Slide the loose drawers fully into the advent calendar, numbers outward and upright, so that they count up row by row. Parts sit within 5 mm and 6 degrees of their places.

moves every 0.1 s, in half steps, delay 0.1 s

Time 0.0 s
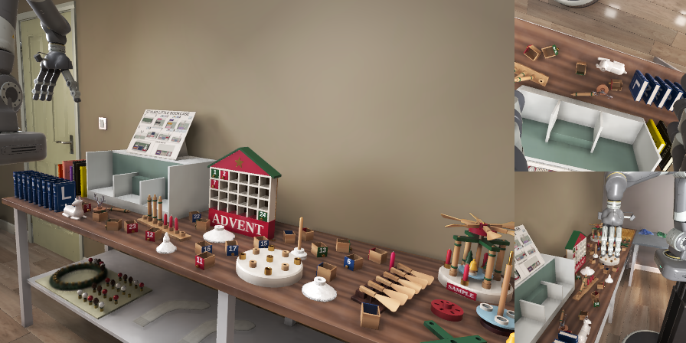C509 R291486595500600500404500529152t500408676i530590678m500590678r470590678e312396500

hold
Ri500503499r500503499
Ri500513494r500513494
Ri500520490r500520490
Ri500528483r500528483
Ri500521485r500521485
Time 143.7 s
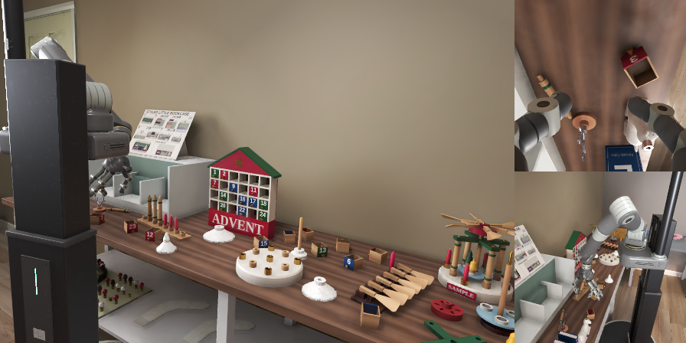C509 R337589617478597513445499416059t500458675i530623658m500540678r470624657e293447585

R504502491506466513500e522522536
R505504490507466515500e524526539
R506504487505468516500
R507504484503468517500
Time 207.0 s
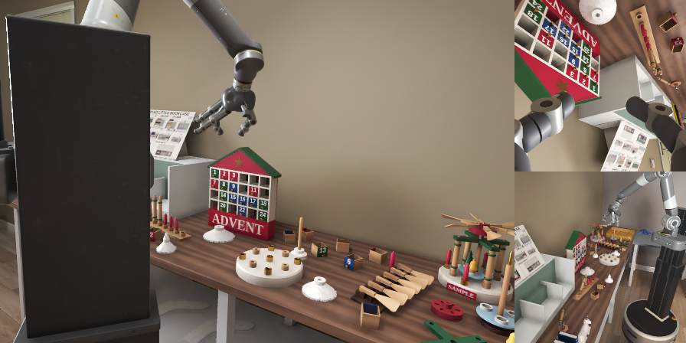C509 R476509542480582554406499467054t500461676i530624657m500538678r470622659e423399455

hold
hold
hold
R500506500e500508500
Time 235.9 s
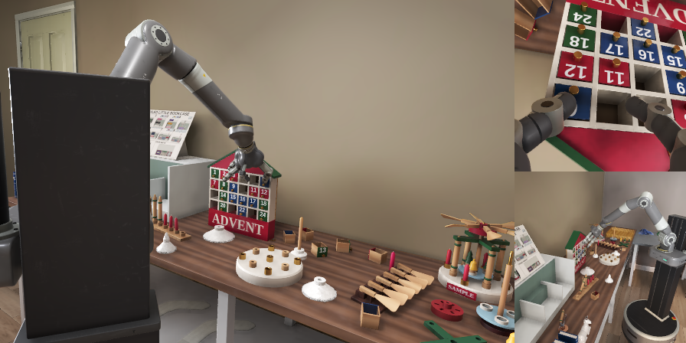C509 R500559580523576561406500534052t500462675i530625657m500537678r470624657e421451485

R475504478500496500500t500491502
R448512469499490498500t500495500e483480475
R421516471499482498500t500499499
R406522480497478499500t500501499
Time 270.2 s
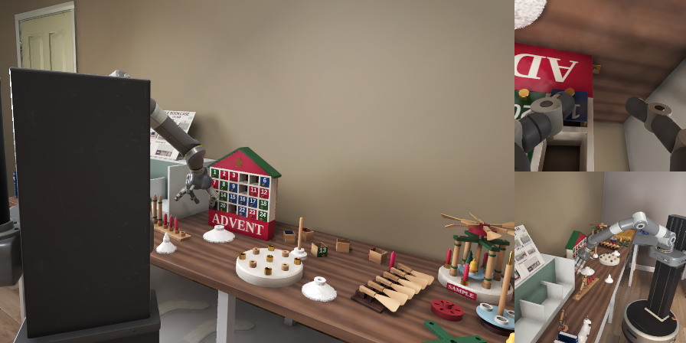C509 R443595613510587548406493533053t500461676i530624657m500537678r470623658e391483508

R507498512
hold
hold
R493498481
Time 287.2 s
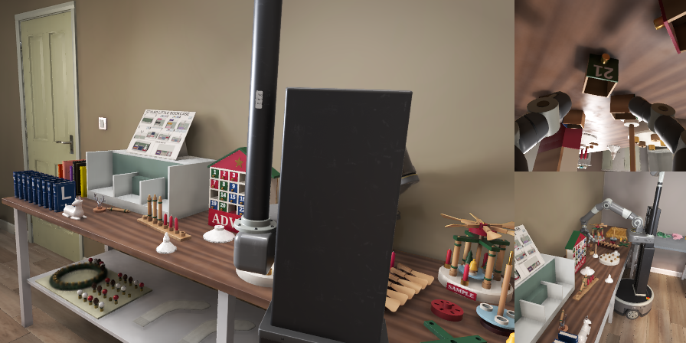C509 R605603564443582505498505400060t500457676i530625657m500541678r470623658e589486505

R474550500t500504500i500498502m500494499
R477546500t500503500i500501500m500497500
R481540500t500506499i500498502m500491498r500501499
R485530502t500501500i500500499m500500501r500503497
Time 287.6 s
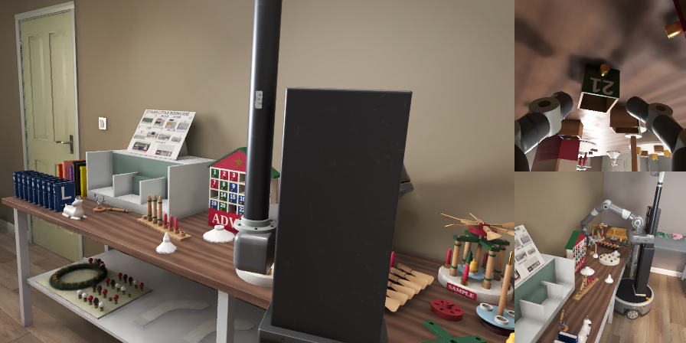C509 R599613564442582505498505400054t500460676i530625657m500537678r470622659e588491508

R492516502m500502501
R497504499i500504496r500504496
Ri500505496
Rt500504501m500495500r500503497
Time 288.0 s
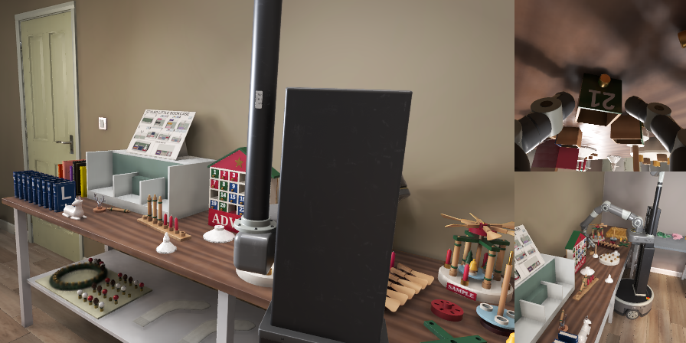C509 R598616564443582505498505400053t500461676i530621661m500537678r470622660e587492509

Rt500511501i500503497m500487500
Rt500512500
Rt500513500m500488500
Rt500510496i500497502m500483494r500502498
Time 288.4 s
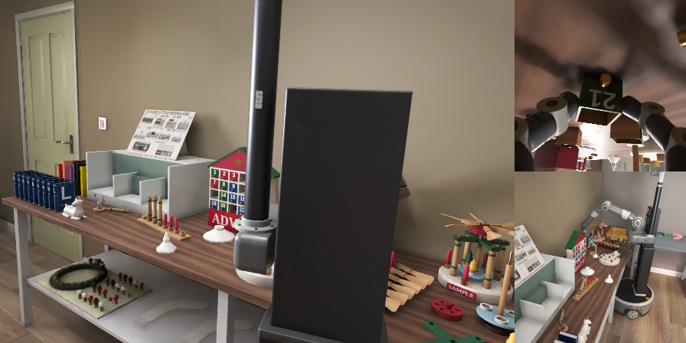C509 R598616564443582505498505400040t500468677i530624657m500531680r470621660e587492509

Rt500520492i500493506m500466485r500498501
Rt500529487i500492506m500453475r500495504
Ri500492506m500455477r500493505
Rt500532487i500492506m500455478r500495504
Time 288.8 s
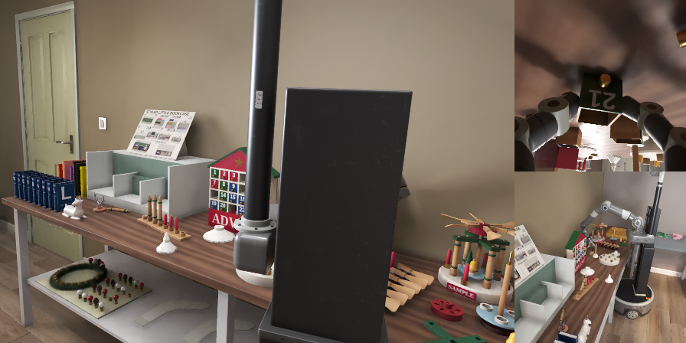C509 R598616564443582505498505400037t500468676i530616664m500529678r470612667e587492509

Ri500492505r500497502
Ri500492505
R500496500i500492505r500499500
R497476499500502500500i500492505r500501499
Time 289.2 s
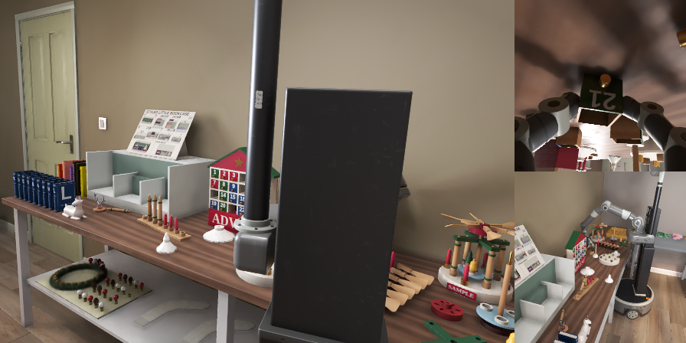C509 R598616564443582505498505400037t500468676i530607670m500529678r470606672e587492509

R493454500500504500500i500492504
R478432495501508497500i500491504
R461418491500514496500e461410468
R442412489500522496500
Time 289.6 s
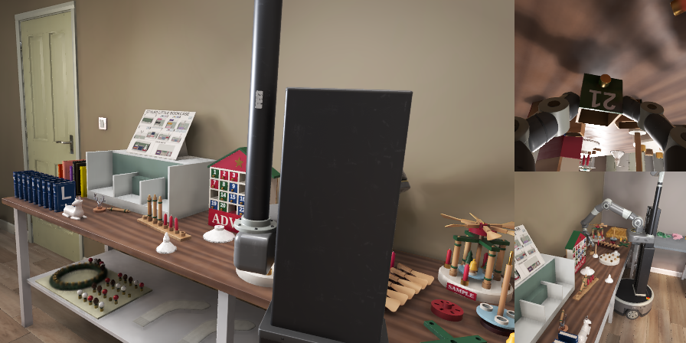C509 R593602564445583510491505401037t500468676i530597675m500529678r470603673e582478504

R428416486499528494500
R420422484498532492500
R412428483498534492500
R410436483496534493500
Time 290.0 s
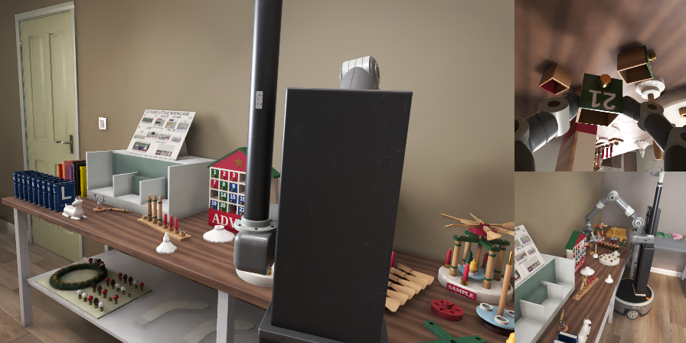C509 R579587561452585520471506405037t500468676i530596675m500529678r470603673e565455491

R406442485496536493500
R404452489496536493500
R400460491494536494500
R395472494494536494500
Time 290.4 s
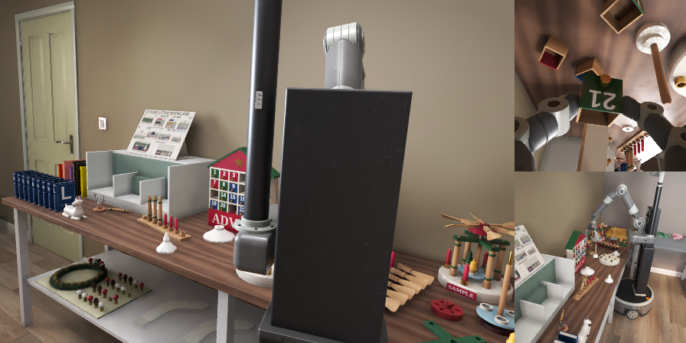C509 R558575558464588530445506416037t500468676i530595675m500529678r470603673e549441475

R395480497494536494500
R394490499495534496500
R395498501495534496500
R403504503496532498500
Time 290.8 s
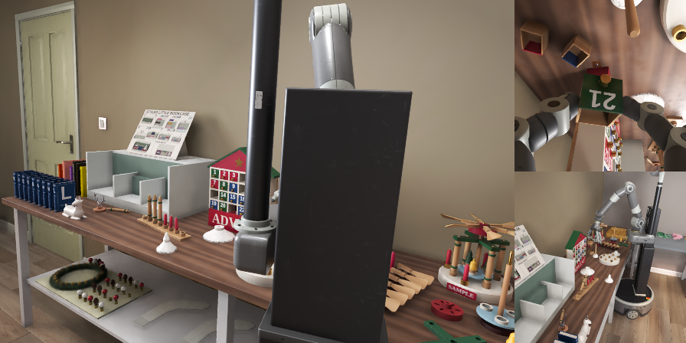C509 R532572558478591535423505437037t500468676i530595675m500529678r470603673e537437466

R412510505497530499500
R417512506497528499500
R419514510499528498500
R421516509499528498500
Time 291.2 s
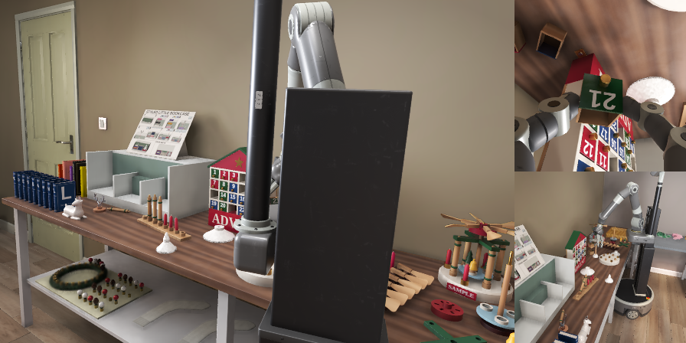C509 R516574559485592537412505453037t500468676i530595675m500529678r470603673e523440465

R417518511502530499500
R415520515503532501500
R411524520506534501500
R413528523507536500500e384562480
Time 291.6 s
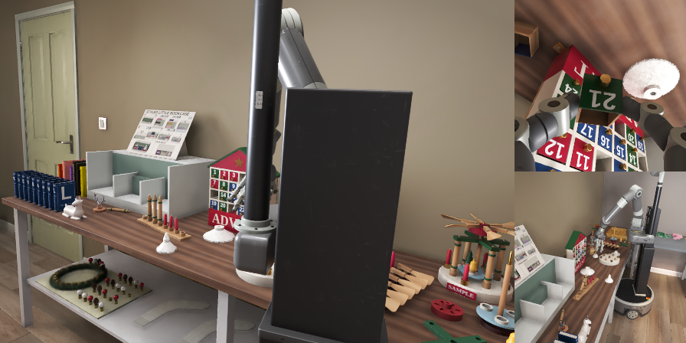C509 R498578562495591540403505475037t500468676i530595675m500529678r470603673e500448462

R414530525508536502500
R419532529511536503500
R426534532513536499500
R430534536513536499500
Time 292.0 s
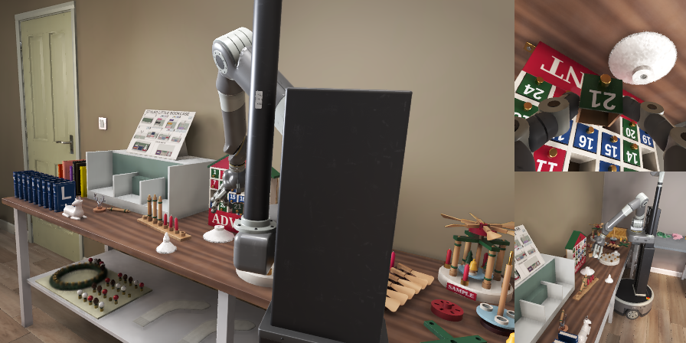C509 R479585568506589546400505503037t500468676i530595675m500529678r470603673e474468456

R436532542513534499500
R447532551515534498500
R457530557512530497500
R481522561508522498500e483582537
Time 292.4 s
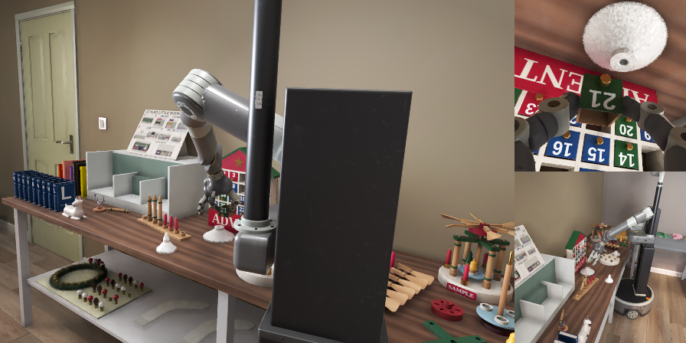C509 R466592578521584551405506529037t500468676i530595675m500529678r470603673e459496454

R504514561507514500500e501550547
R518506548e507524538
R517500532e509506525
Re506496513
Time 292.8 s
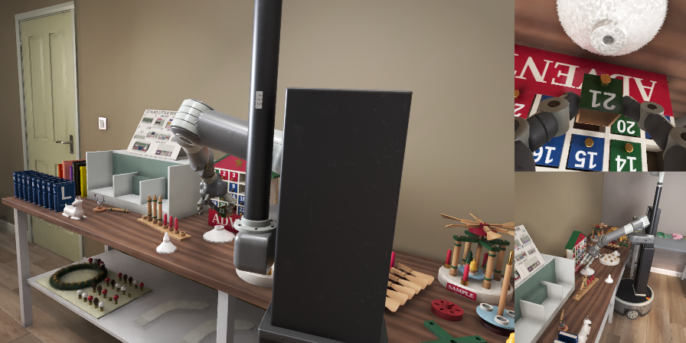C509 R467595590526582551408506538037t500468676i530595675m500529678r470603673e459503463

hold
R502498499
hold
hold
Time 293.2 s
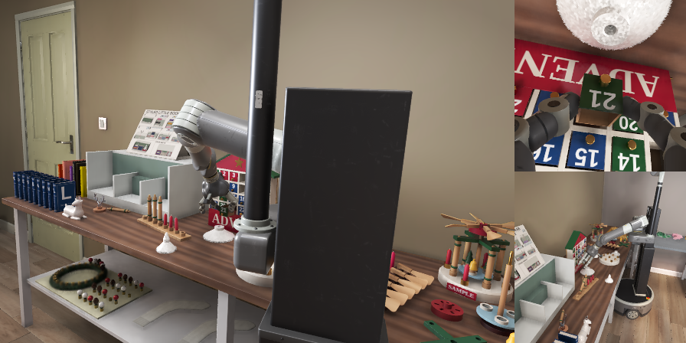C509 R468595591526582552407505538037t500468676i530595675m500529678r470603673e460502463

hold
R504500502
R506502506
R507502507503502501500
R507500507
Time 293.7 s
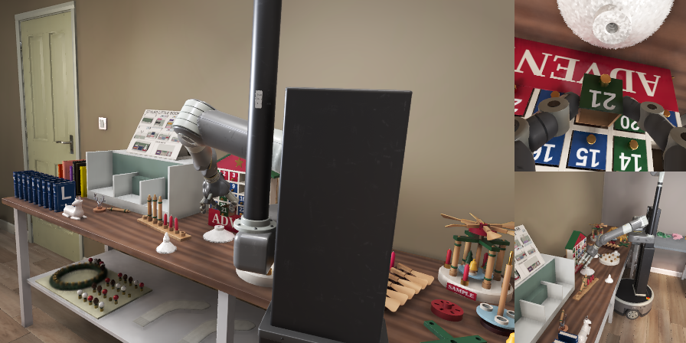C509 R469595592526581552408505538037t500468676i530595675m500529678r470603673e460503464

R507498507500500500500
R508498509
R506500510
R506500510
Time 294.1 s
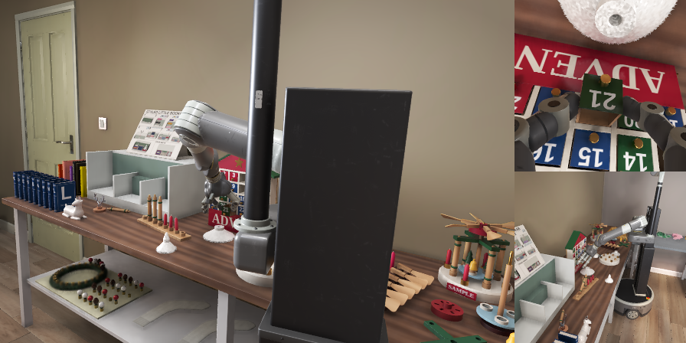C509 R470595594526581552408505538037t500468676i530595675m500529678r470603673e460503466

R506500510
R506500510
R505500509
R507500507
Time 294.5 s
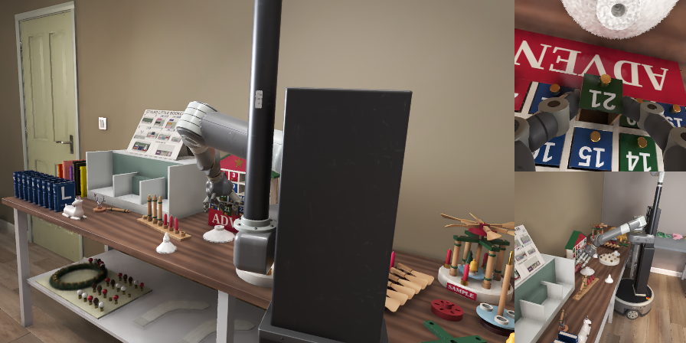C509 R471595596526581552408505538037t500468676i530595675m500529678r470603673e461504468

R507500507
R505500509
hold
R501498502
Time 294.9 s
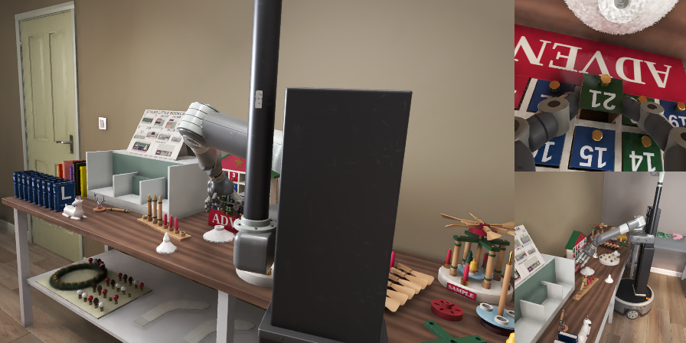C509 R472595597526581552408505538037t500469676i530595675m500529678r470603673e462504469

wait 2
Rt500519494m500471489r500503498
Rt500503499m500495499r500501500
Rt500499500m500501500
Rt500497500m500501500
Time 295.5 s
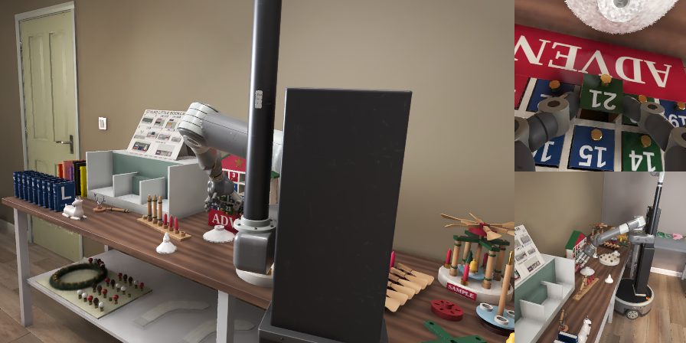C509 R472595597526581552408505538040t500468676i530595675m500531678r470603673e462504469

Rt500496500m500502500r500501500
Rt500493500i500505498m500505500r500503498
Rt500492500i500514492m500506499r500512492
Rt500492500i500517491r500513491
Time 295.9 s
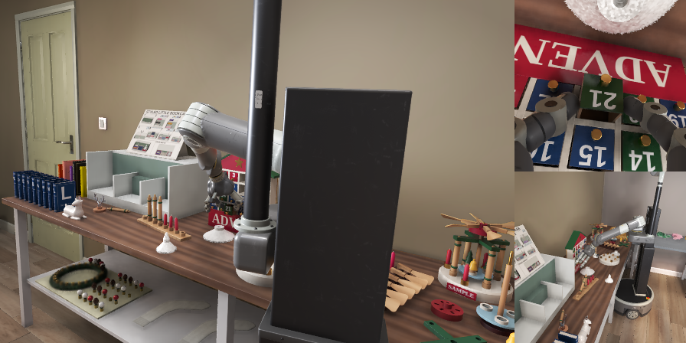C509 R472595597526581552408505538047t500464675i530598674m500535678r470604673e462504469

Rt500493501i500519488m500502500r500510493
Rt500494500r500511491
R500500496t500494501i500511492r500509492
R490500480
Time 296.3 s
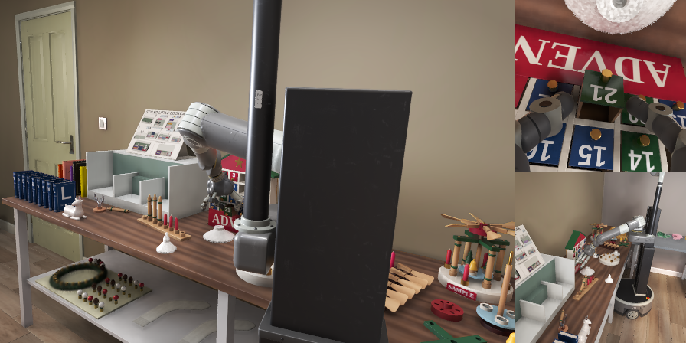C509 R472595597526581552408505538055t500459675i530618662m500538678r470618663e462504469

R479500466t500499501i500504496r500505496
R471500461t500503500e489488467
R471502471500498500500t500504500i500501499e492494479
R469506491500494500500t500504500
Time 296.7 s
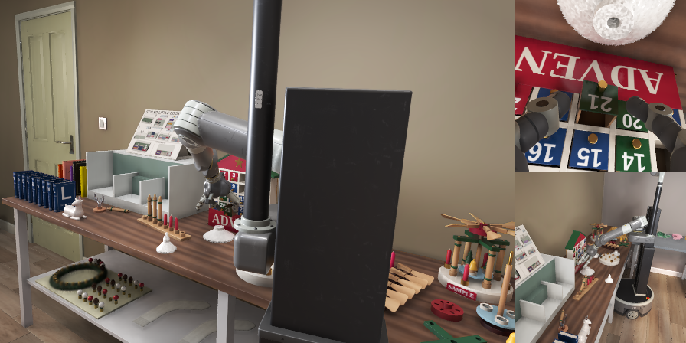C509 R467595591525581553408504538057t500457676i530623658m500538678r470625657e459502462

R471506506500494500500
R475506517500494500500
R490502525
R508500532500498500500
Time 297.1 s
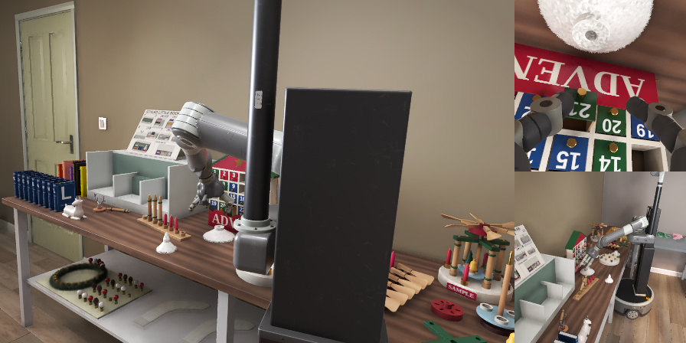C509 R461596593523581554406505534054t500460676i530625657m500538678r470625657e460505465

R518498533
R520496532
R516496526
R512498519
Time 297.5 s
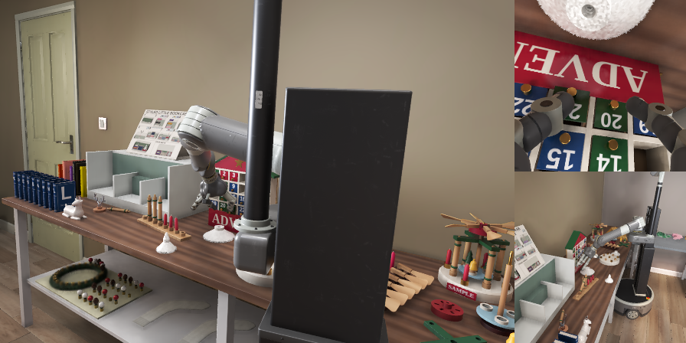C509 R465596600523581554406505533054t500460676i530624657m500538678r470625657e462506471

R506500510
hold
hold
R494494475500494500500t500495500m500503500
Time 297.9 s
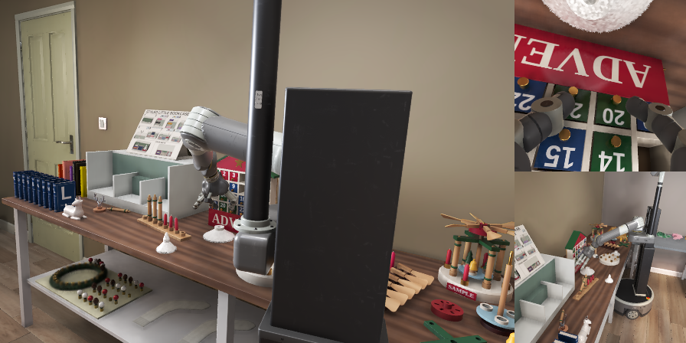C509 R465596601523581553406505534053t500461676i530624657m500538678r470625657e463507472

R488486446498490501500t500494500
R491468421497478502500t500496500e498412440
R509454415494468501500
R525450422491466501500
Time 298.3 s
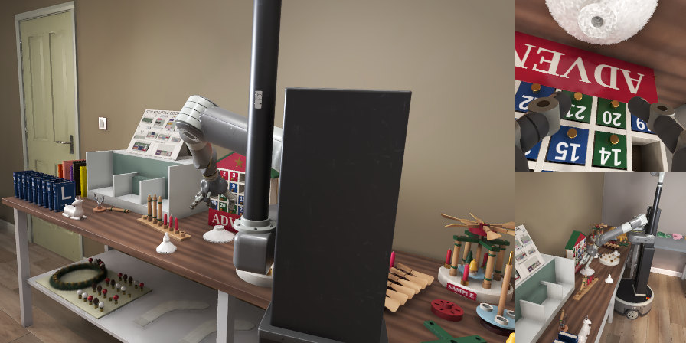C509 R464591589516582555403504522060t500457676i530624657m500540678r470625657e463489460

R531452432490466499500e546394467
R533450440490464499500e554402474
R538448444490462499500e572398487
R543446448490462499500e588396495
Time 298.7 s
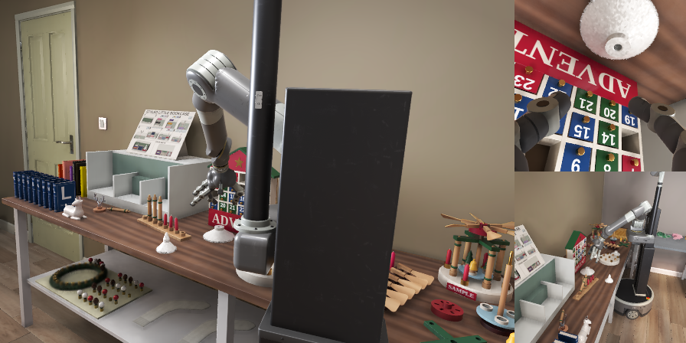C509 R471579572499586551401505490060t500457676i530624657m500540678r470625657e476465454

R545446451489464497500e596406495
R543448452489464497500e595418493
R544448454491462496500
R548450456491462496500
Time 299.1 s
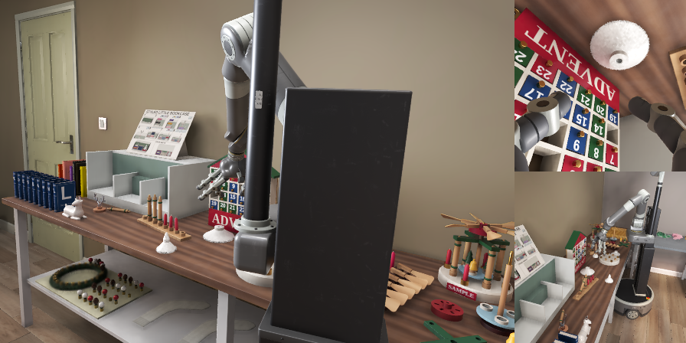C509 R479569562489589545406505466060t500457676i530624657m500540678r470625657e497446452

R549452458492464498500
R548454459493464497500
R549456461495462496500
R550460462495462496500
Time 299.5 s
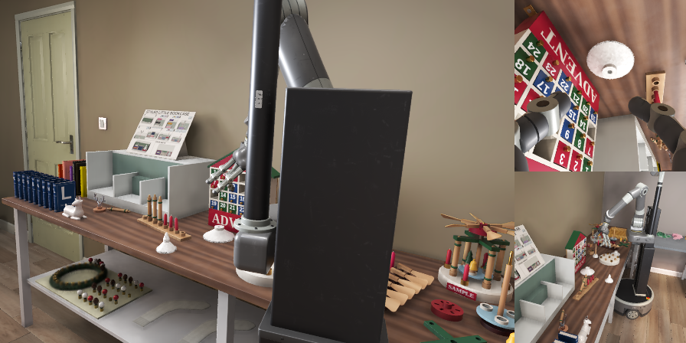C509 R490557551478591535423506437060t500457676i530624657m500540678r470625657e516436448

R553464465495462496500
R557468467496462498500
R558470469499462498500
R558476472499462498500
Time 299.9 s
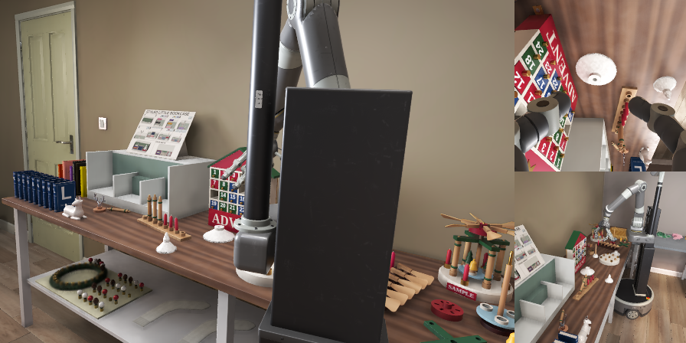C509 R500551544472592527442506419060t500457676i530624657m500540678r470625657e532431444

R559482473500464500500
R560490479501464502500
R564496482500462504500
R564504486501462506500
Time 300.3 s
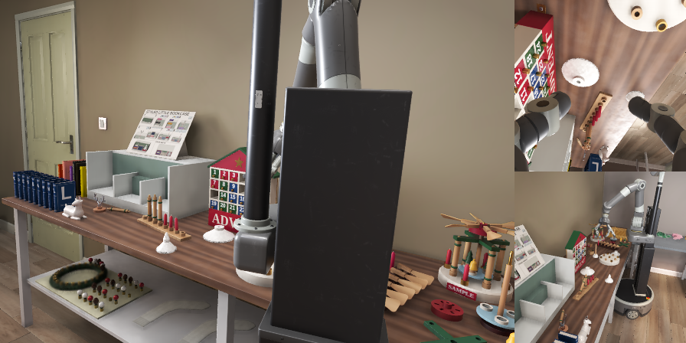C509 R513548538464591519467507406060t500457676i530624657m500540678r470625657e539430443

R563508492501462506500
R559512497501462506500
R557514500500462504500
R553516502498462504500
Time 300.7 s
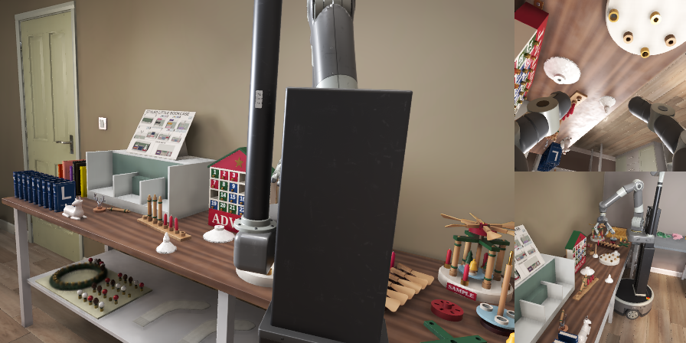C509 R528550536455589507499507400060t500457676i530624657m500540678r470625657e535433453

R551516504498464504500
R545516505499468503500
R535512504501474502500
R520506502501486502500
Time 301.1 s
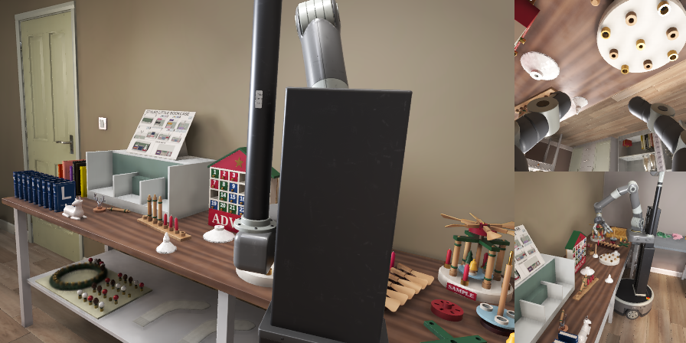C509 R538553537453588495524507403060t500457676i530624657m500540678r470625657e533438467

R506502501
hold
hold
hold
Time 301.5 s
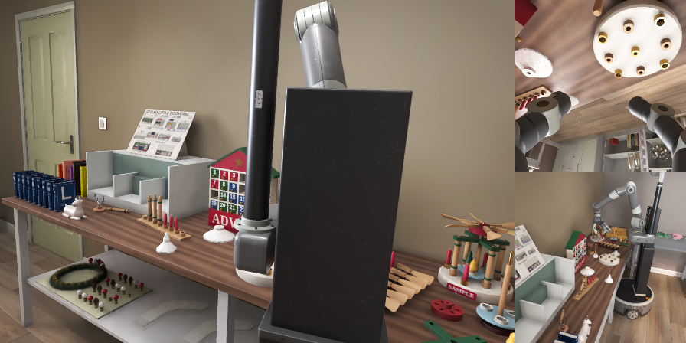C509 R539553537453588494525507404060t500457676i530624657m500540678r470625657e533438468

R510504501500490500500
R523510502500480500500
R535514507498474501500
R541516510499468503500
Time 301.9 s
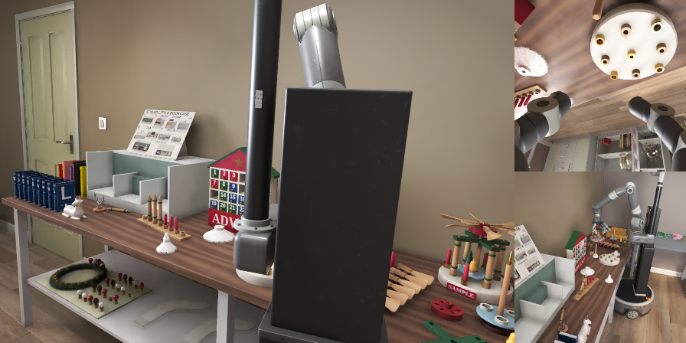C509 R543555538454588488537507407060t500457676i530624657m500540678r470625657e533441474

R542516512499464503500
R542518512498464501500
R542518512500464500500
R542518512500464500500
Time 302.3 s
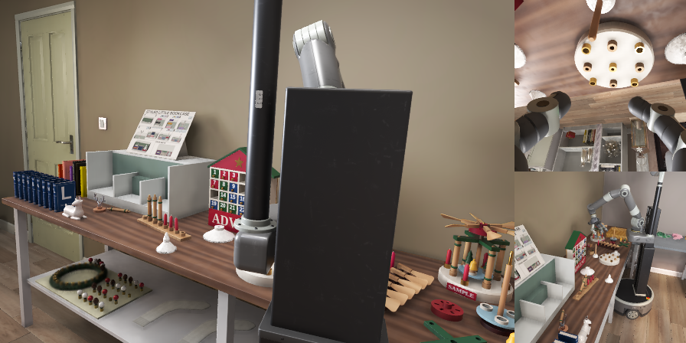C509 R553559540458587475561507421060t500457676i530624657m500540678r470625657e535449486

R542518512500464500500
R541518513500466500500
R539518514500466500500
R539518514500464500500
